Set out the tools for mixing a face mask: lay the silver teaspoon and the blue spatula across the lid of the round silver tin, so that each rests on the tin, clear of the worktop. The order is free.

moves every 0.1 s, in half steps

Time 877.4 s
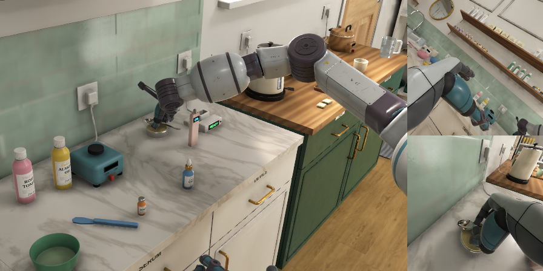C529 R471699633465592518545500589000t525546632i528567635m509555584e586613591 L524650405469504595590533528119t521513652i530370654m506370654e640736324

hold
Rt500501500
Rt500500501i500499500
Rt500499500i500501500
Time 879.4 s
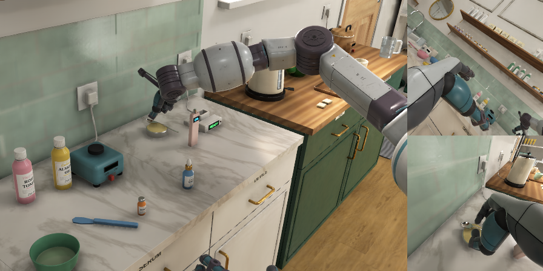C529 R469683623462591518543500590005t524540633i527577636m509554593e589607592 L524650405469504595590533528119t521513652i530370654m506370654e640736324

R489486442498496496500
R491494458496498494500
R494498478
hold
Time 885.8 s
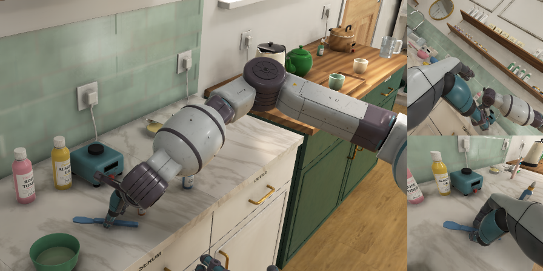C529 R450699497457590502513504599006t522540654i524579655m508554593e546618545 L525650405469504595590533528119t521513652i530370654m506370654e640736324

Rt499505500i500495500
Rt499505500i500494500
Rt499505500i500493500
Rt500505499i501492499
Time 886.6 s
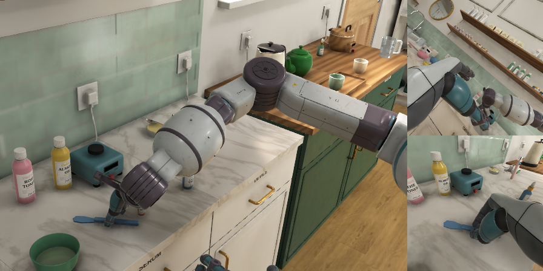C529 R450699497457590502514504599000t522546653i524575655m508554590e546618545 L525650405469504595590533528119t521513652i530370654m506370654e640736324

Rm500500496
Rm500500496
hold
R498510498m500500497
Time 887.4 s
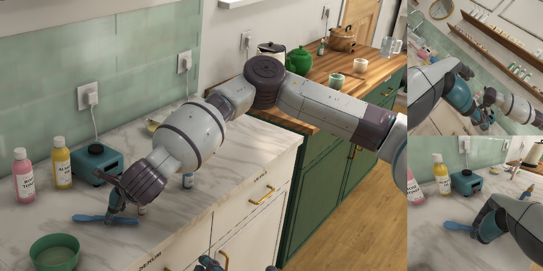C529 R449696497458591502514504599000t521545653i524575656m509554584e546616545 L524650405469504595590533528119t521513652i530370654m506370654e640736324

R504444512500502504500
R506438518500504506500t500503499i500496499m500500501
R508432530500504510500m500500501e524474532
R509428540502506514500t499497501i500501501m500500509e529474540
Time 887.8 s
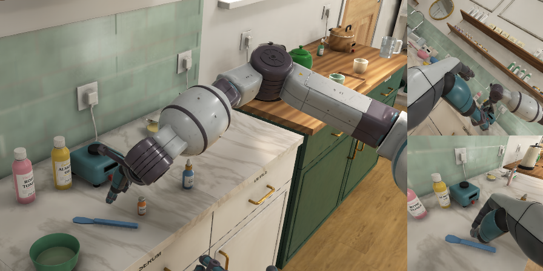C529 R451682502452588503516505599000t522550652i524569654m509554585e550611549 L524650405469504595590533528119t521513652i530370654m506370654e640736324

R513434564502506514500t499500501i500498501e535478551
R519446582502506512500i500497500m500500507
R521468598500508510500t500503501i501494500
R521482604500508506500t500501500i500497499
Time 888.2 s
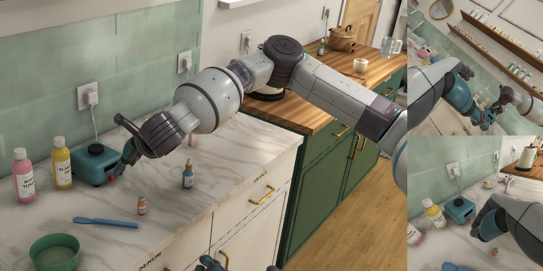C529 R453672517446584506520506598000t521549653i525568655m509554593e559607562 L524650405469504595590533528119t521513652i530370654m506370654e640736323

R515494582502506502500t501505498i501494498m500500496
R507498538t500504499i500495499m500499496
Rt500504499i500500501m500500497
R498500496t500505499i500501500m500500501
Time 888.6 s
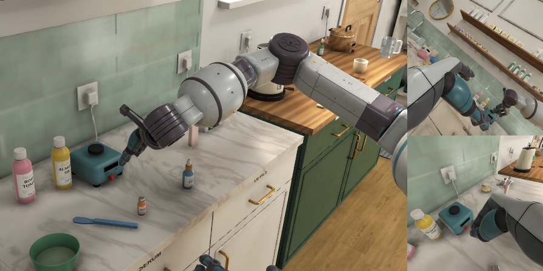C529 R455671528445583508522505597000t521549654i525565655m509554589e564607569 L524650405469504595590533528119t521513652i530370654m506370654e640736324

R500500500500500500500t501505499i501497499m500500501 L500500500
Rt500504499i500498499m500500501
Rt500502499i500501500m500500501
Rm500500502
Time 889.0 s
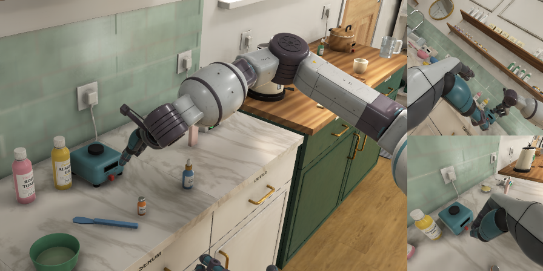C529 R455671529445583508522506597000t521548654i525564655m509554591e564607569 L524650405469504595590533528119t521513652i530370654m506370654e640736324

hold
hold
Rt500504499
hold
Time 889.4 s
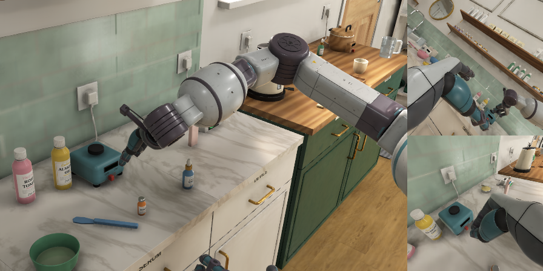C529 R455671528445583508522506597000t521547654i525563655m509554592e564607569 L524650405469504595590533528119t521513652i530370654m506370654e640736324

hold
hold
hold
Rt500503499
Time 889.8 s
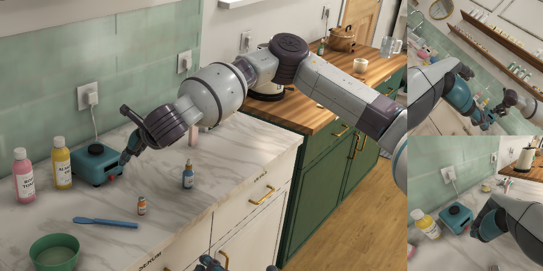C529 R455671528445583508522505597000t521547654i525563655m509554592e564607569 L524650405469504595590533528119t521513652i530370654m506370654e640736324

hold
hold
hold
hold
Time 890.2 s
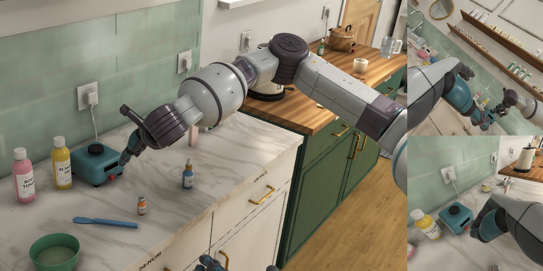C529 R455671528445583508522505597000t521547654i525563655m509554592e564607569 L524650405469504595590533528119t521513652i530370654m506370654e640736324

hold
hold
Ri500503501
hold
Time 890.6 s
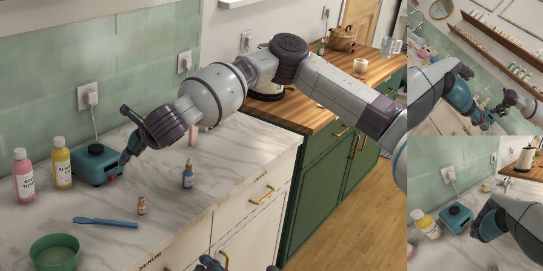C529 R455671528445583508522505597000t521547654i526565655m509554592e564607569 L524650405469504595590533528119t521513652i530370654m506370654e640736324

hold
Rt501505498i501498499m500500498
R500500498t501506498i501496498m500500497
R496502484t501500499i500501499m500500498
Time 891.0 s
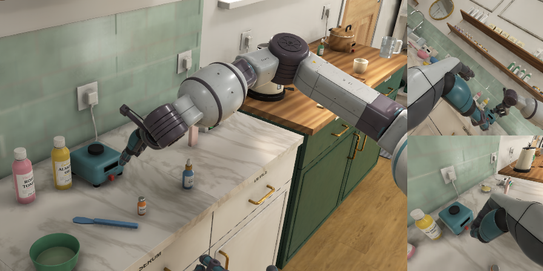C529 R455671528445583508522506597000t521548653i526564655m509554591e564607569 L524650405469504595590533528119t521513652i530370654m506370654e640736324

R494504468500498502500t500491500i498513501m500500501
R491508450500496502500t500485500i499513500m500500503
R489514436500496502500i498517501
R485526422500496498500t500492500i498511499
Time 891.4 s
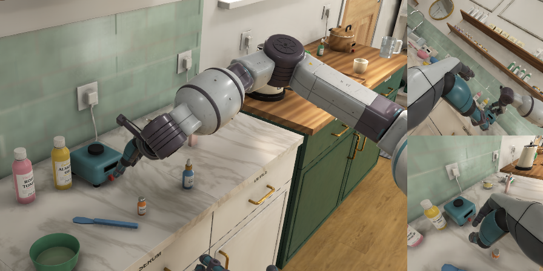C529 R453674516444582507520506598011t521535653i525578656m509554593e559606563 L524650405469504595590533528119t521513652i530370654m506370654e640736324

R483540416500494494500
R481548420500494486500i499502499
R481550432498494480500e457526439
R487550448496496482500t500501500
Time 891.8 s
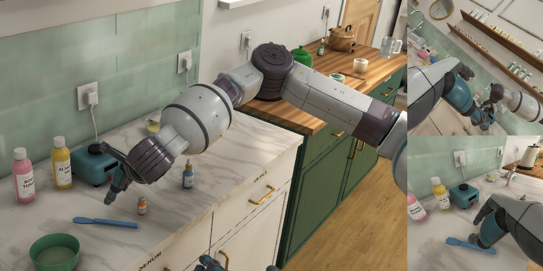C529 R450683502452587505517504599014t521534653i523582655m509554593e550610549 L524650405469504595590533528119t521513652i530370654m506370654e640737324

R493548464498496486500
R494538480
R498530490
R500516500
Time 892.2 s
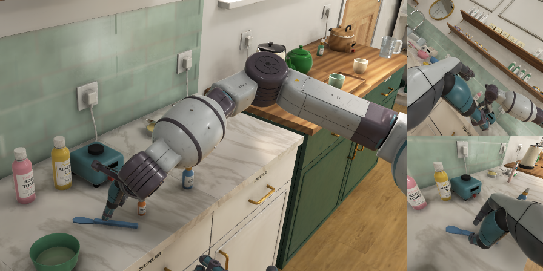C529 R449692496457590503515504599013t521535653i523582655m509554593e546614544 L524650405469504595590533528119t521513652i530370654m506370654e640737324

hold
hold
R500500500
R500502500
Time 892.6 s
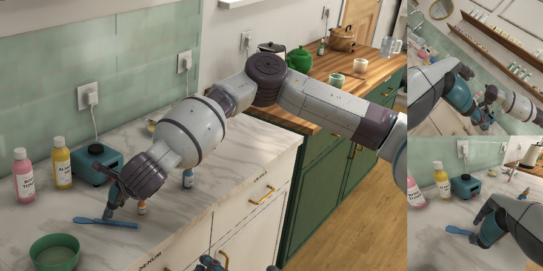C529 R450692496457590503515504599013t521535653i523582655m509554593e546614544 L524650405469504595590533528119t521513652i530370654m506370654e640737324

R500512500
R500522500
R500530500500500498500
R500530502
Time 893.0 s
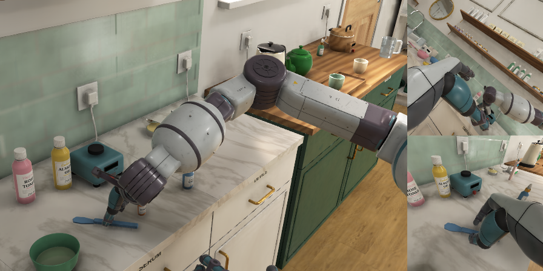C529 R450696496457590503515504599013t521535653i523582655m509554593e546616543 L524650405469504595590533528119t521513652i530370654m506370654e640737324

R500524500e498520504
R500516500e498526508
Re500516506
R500506500
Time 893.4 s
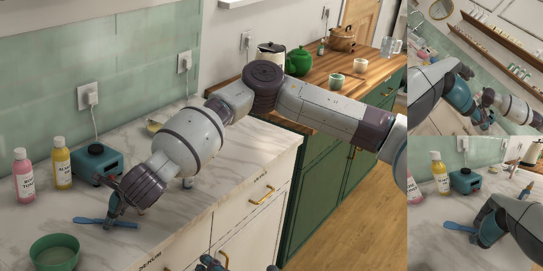C529 R450699497458591503515504599013t521535653i523581655m509554593e545620544 L524650405469504595590533528119t521513652i530370654m506370654e640736324

Rt501503499i500497499m500500498
Rt501504499m500499496
R500506500498500500500i500496499
Rt500503500i500497500m500500496
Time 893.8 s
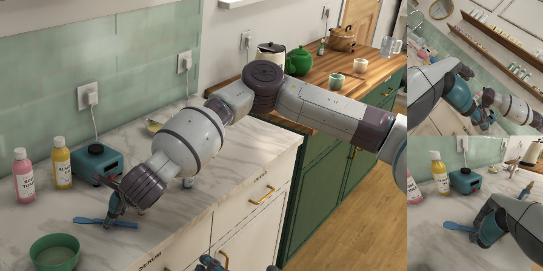C529 R450699497457590503516504599008t522538652i524579654m509553589e545620544 L524650405469504595590533528119t521513652i530370654m506370654e640736324

Ri500497500m500500496
Rm500500496
Rt500502500i500497500m500500496
Rt500502500i500497500m500500496
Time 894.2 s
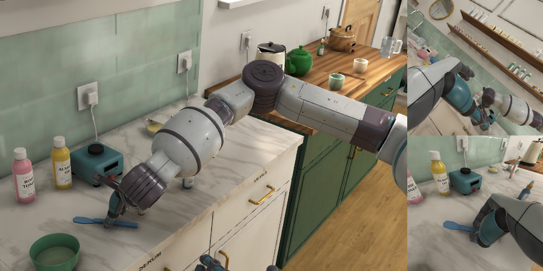C529 R450699497457590503516504599005t522540652i524578654m509554584e545620544 L524650405469504595590533528119t521513652i530370654m506370654e640736324

Rt500502500
Rt500502500i500496499m500501497
Rt500502500
hold
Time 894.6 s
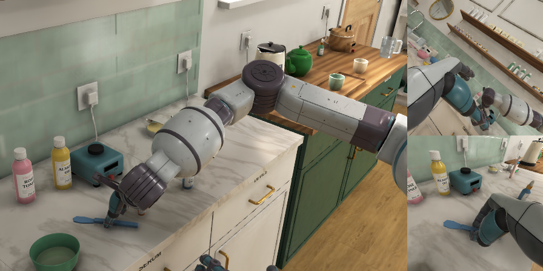C529 R450700496457590503515504599002t522542652i524575654m509555581e545620544 L524650405469504595590533528119t521513652i530370654m506370654e640736324

Ri500498500
R498502500t499502500
Ri500497500
hold
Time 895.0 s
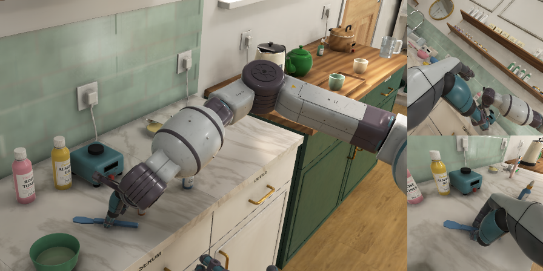C529 R450699496458591503515504599001t522543652i524574654m509555581e545620544 L524650405469504595590533528119t521513652i530370654m506370654e640736324

R500502500t500503499i500496499
hold
Rt500504499
hold
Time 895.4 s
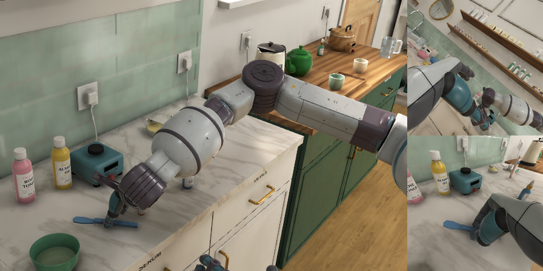C529 R450699496458590503515504599001t522543652i524574654m509555581e545620544 L524650405469504595590533528119t521513652i530370654m506370654e640736324

hold
R500496500
R500490500
R500480500t500502500
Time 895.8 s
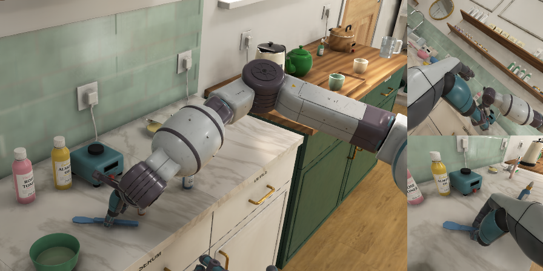C529 R450699496458591503515504599001t521543652i524574654m509555581e545619545 L524650405469504595590533528119t521513652i530370654m506370654e640736324

R500474502t501501500i500499500m500500502
R500468504m500500503
R500464506500502502500m500500503
R502458510i500498500m500500502
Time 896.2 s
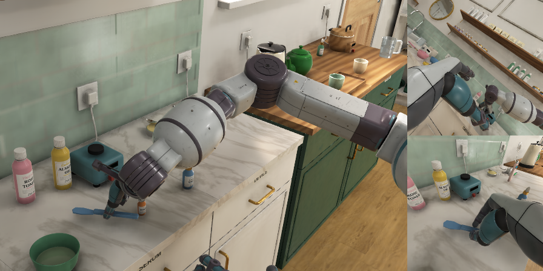C529 R450692497457590503516505599001t522543653i524574655m509555583e546616545 L524650405469504595590533528119t521513652i530370654m506370654e640736324

R504452516502502504500m500500502
R506446522502504508500i500497499
R508444528502504510500t500503499
R509448540502504512500
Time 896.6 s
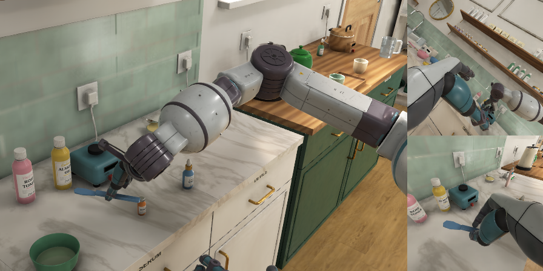C529 R451680503452587505518504598001t522543653i524574654m509555585e550610550 L524650405469504595590533528119t521513652i530370654m506370654e640736324

R511454554500504512500e531488548
R515464568500506510500e535498557
R517472580502506508500
R517484590502506504500
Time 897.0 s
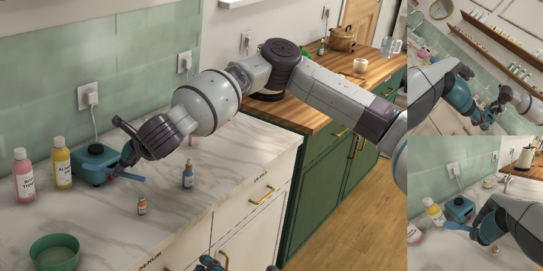C529 R454672518446584507521505598001t522543653i524574654m509555585e557609561 L524650405469504595590533528119t521513652i530370654m506370654e640736324

R519492596500506502500
R519496602500508504500
R521498604502508504500
R520500606502508502500
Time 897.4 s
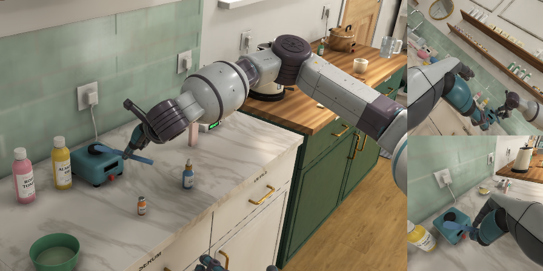C529 R457671540444582511526505596001t522543653i524574654m509555585e567609574 L524650405469504595590533528119t521513652i530370654m506370654e640736324

R519500604500508502500e551518557
R521502604500508504500e551522555
R521502604502506504500e553522553
R521502604502506504500
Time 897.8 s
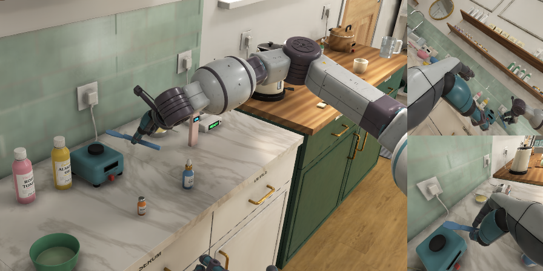C529 R461671563443581514531506595001t522543653i524574654m509555585e578613586 L524650405469504595590533528119t521513652i530370654m506370654e640736324

R521504604502508504500
R519508604500508502500
R519512604500508500500
R519516604498508494500
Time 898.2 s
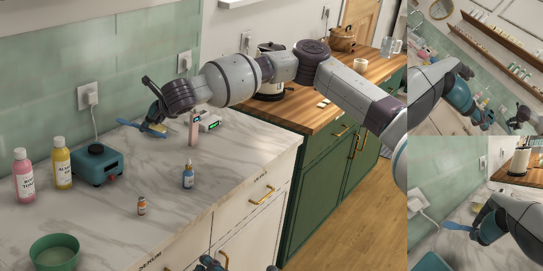C529 R465673585444581516536506593001t522543653i524574654m509555585e588617594 L524650405469504595590533528119t521513652i530370654m506370654e640736324

R517518602496508488500
R515522602496508484500e518518514
R515528602496508482500
R515532596496506484500
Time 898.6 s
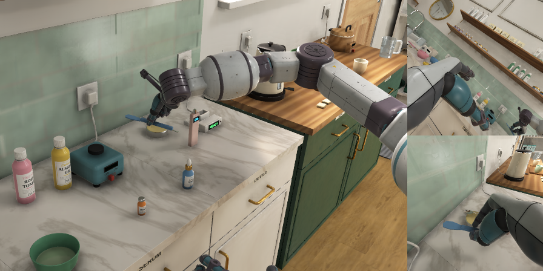C529 R469679607455588516542505591001t522543653i524574654m509555585e592620598 L524650405469504595590533528119t521513652i530370654m506370654e640736324

R513530584496506488500t501503500i500497500
R513530570498506492500i500496499m500500499
R511530554498504494500t501504499m500500498
R506530532t501506499i501494499m500500497
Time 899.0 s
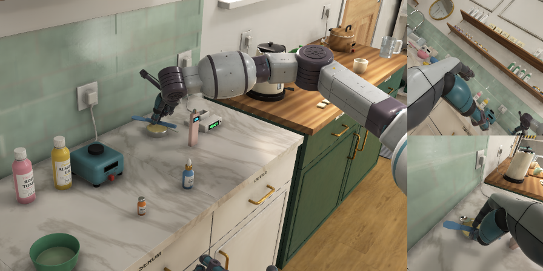C529 R471686621461591515545505589001t522543653i524573654m509555584e593622598 L524650405469504595590533528119t521513652i530370654m506370654e640736324

R502526516t501504499i500497499m500500498
R500516504t501503499m500500501
hold
hold
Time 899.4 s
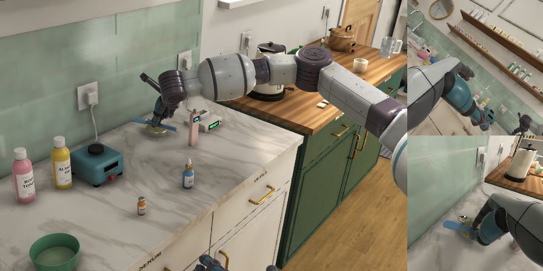C529 R471689622461591515545504589001t522543653i524573655m509555584e593623599 L524650405469504595590533528119t521513652i530370654m506370654e640736324

Rm500500501
R500502500
R500512500500496500500
R498522500500494500500
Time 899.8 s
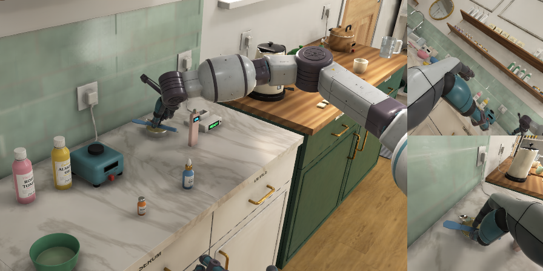C529 R471690622460591515543504590001t522543653i524573654m509555585e594624599 L524650405469504595590533528119t521513652i530370654m506370654e640736324

R498524500
R498520500
hold
hold
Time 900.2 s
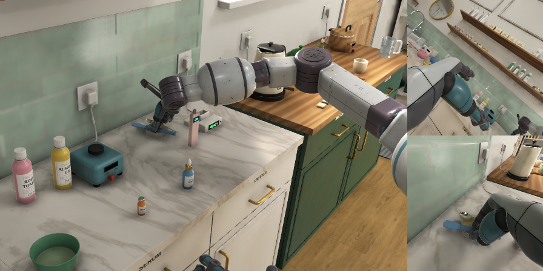C529 R471693622460591515542504591001t522543653i524573654m509555585e593625599 L524650405469504595590533528119t521513652i530370654m506370654e640736324

R500502500t500502500i500498500
Rt500501500i500499500
Rt500499500i500501500
hold
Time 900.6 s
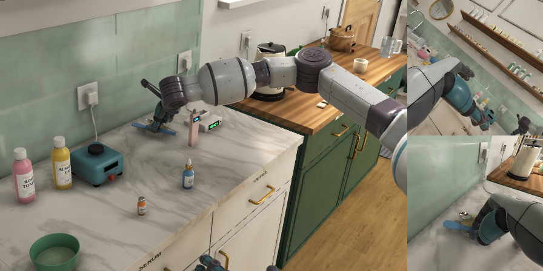C529 R471693622460591514542504591002t522542653i524574655m509555585e593625599 L524650405469504595590533528119t521513652i530370654m506370654e640736324

Rt500499500i500501500
Rt500499500i500502500
Rt500498500i499503500
Rt500498500i499503500
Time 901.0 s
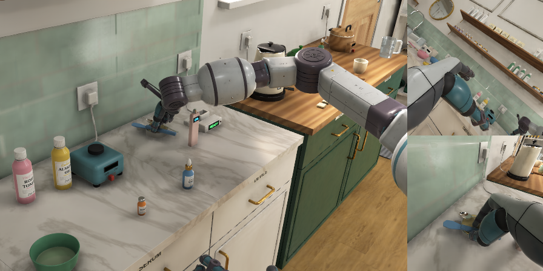C529 R471693622460591514542504591004t522540653i524575654m509555585e593625599 L524650405469504595590533528119t521513652i530370654m506370654e640736324

Ri499503500
Ri499503501
R500500500i499503501
R500490500500498500500
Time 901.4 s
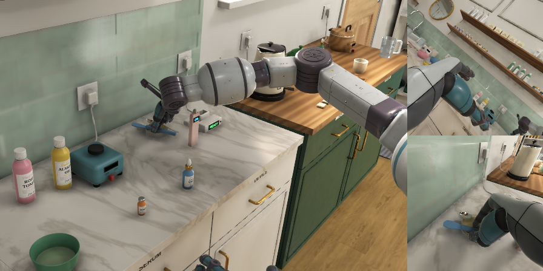C529 R471693622460591514542504591006t522539653i524577655m509555585e593625599 L524650405469504595590533528119t521513652i530370654m506370654e640736324

R500478500i499503500
R502464498500498502500i500501500m500500502
R504452490502498504500t500499500m500500503
R510444478504496508500t499499500m500501504
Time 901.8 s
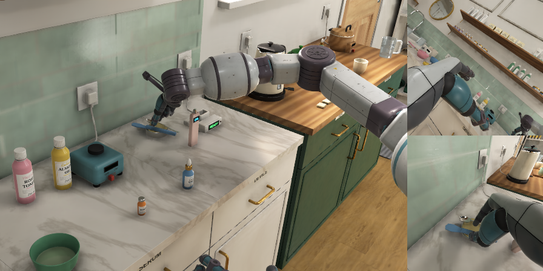C529 R471685620458590514540504591007t522539653i523579655m509555587e596623600 L524650405469504595590533528119t521513652i530370654m506370654e640736324

R519438464506494514500m500500503e542508523
R529438448510492520500m500500503e556516529
R535438434510490524500t500499500m500500503
R535440422508488520500
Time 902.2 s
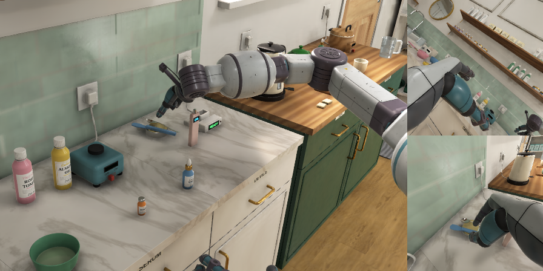C529 R476673611446582517535504594008t521538653i523579655m509555590e606625605 L524650405469504595590533528119t521513652i530370654m506370654e640736324

R537444417506488512500m500500502
R537452413506488506500
R539462413504490504500m500499501
R535472420502490500500
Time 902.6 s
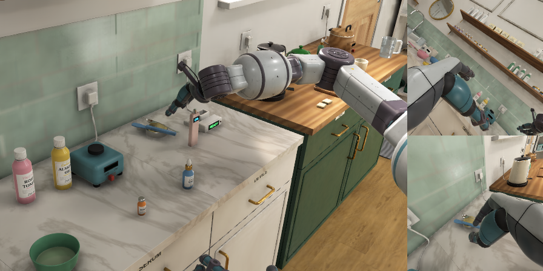C529 R484662593439578516527502596008t521538653i523579655m509555592e612626608 L524650405469504595590533528119t521513652i530370654m506370654e640736324

R531482430502490496500
R523490446
R517496460500496496500
R508500478
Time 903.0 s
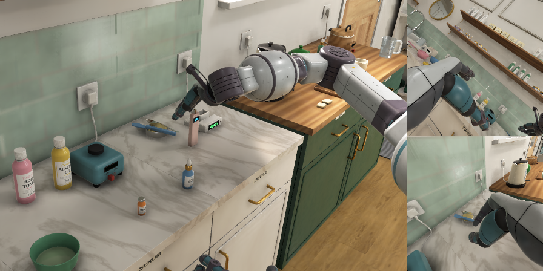C529 R490659581440579514522500598008t521538653i523579655m509554593e612624608 L524650405469504595590533528119t521513652i530370654m506370654e640736324

hold
hold
R500500500
hold
